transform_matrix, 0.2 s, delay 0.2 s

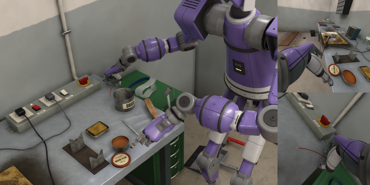R 211 -627 0, 0 1 -100, 43 -90 0, 6, tips 18 31 107, 18 62 108, 6 43 74, -10 40 66. L 503 -102 147, 9 -61 -79, -99 -13 -1, 66, tips 15 9 124, 15 -101 125, 6 -44 74, -10 -40 66. Camera 1160 637 1031, -55 -62 -57, -71 70 -7
right matrix: 0.901 0.433 0.002 0.211 0.433 -0.901 0.006 -0.627 0.005 -0.005 -1.000 0.000; gripper: 0.006; thumb: 0.018 0.031 0.107; index: 0.018 0.062 0.108; middle: 0.006 0.043 0.074; ring: -0.010 0.040 0.066
left matrix: 0.095 -0.992 0.088 0.503 -0.784 -0.129 -0.608 -0.102 0.614 -0.011 -0.789 0.147; gripper: 0.066; thumb: 0.015 0.009 0.124; index: 0.015 -0.101 0.125; middle: 0.006 -0.044 0.074; ring: -0.010 -0.040 0.066

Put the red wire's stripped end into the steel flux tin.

right matrix: 0.902 0.433 0.002 0.211 0.433 -0.902 0.006 -0.627 0.005 -0.004 -1.000 -0.006; gripper: 0.004; thumb: 0.018 0.034 0.107; index: 0.018 0.060 0.108; middle: 0.006 0.043 0.075; ring: -0.010 0.040 0.067
left index: 0.015 -0.102 0.125; middle: 0.006 -0.043 0.073
